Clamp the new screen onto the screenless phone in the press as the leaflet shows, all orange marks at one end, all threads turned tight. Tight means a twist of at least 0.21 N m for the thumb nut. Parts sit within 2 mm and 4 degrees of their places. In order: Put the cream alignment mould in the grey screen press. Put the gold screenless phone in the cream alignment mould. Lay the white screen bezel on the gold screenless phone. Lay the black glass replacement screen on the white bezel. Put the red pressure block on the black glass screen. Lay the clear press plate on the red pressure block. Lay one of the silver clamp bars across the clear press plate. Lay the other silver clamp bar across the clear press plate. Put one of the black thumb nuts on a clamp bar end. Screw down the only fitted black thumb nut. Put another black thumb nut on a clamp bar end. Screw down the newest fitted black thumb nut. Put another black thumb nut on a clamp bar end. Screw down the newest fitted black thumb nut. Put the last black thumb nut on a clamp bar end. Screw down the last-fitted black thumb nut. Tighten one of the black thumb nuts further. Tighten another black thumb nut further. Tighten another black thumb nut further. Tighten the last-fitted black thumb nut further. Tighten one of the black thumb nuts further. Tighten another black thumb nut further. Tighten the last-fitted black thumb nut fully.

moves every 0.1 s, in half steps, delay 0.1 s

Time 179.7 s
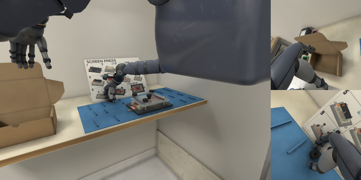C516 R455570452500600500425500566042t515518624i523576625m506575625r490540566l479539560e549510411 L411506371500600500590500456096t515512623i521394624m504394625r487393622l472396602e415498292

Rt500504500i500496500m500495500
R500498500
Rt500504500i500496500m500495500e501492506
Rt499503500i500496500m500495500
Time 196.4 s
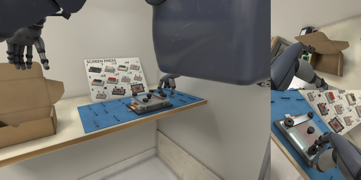C516 R537554426499600499425499566037t515522625i524576626m506572625r490540566l478539559e632526389 L409507370500600500590500456096t515512623i521394624m504394625r487393622l472396602e415498291

R508500503500500500500i499488498e493510488
R509500501i499488498e491516482
Ri499487498e494514484
Ri499486497
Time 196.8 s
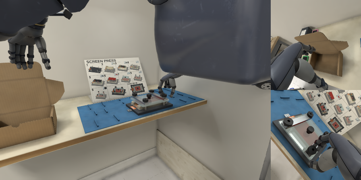C516 R538554427498600499425499566037t515522625i524576626m506572625r490540566l478539559e630528387 L410507370500600500590500456096t515512623i521394624m504394625r487393622l472396602e415498291

Ri499485497
hold
Ri498485497
R499500497500500500500i498485497
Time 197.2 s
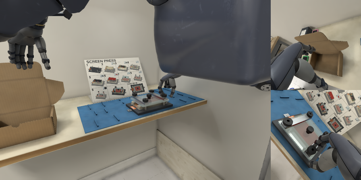C516 R537554427498600500425499566036t515522625i524575626m506572625r490540566l478539559e630529386 L410507370500600500590500456096t515512623i521394624m504394625r487393622l472396602e415498291

R491502496i498484497
R487504494499500497500
R485506490499498497500i499487497 L501498498
R488506489i499490497
